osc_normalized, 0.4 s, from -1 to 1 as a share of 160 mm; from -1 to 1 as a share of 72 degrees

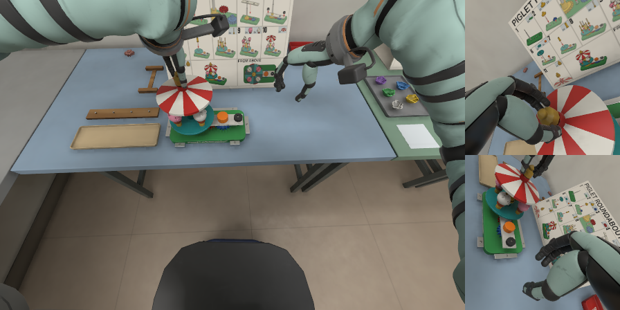R 513 -121 179, 0 0 -100, 71 71 0, 35, tips 12 15 105, 20 63 105, 5 63 105. L 542 127 191, 1 0 -100, -86 -51 -1, 31, tips 13 -18 105, 20 -61 105, 5 -61 106. Base. Head 1 46. Camera 213 1 440, 47 1 -88, 2 -100 -1

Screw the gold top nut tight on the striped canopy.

[0.000, 0.004, 0.001, 0.000, 0.000, 0.000, 0.13, 0.000, 0.000, 0.000, 0.000, 0.000, 0.000, 0.000, 0.000, 0.000, -0.004, 0.009, -0.004, 0.000, 0.007, 0.002, 0.52, 0.003, -0.037, 0.000, 0.000, 0.021, 0.000, 0.000, 0.038, 0.000, 0.000, 0.000, 0.000, 0.000, 0.000]
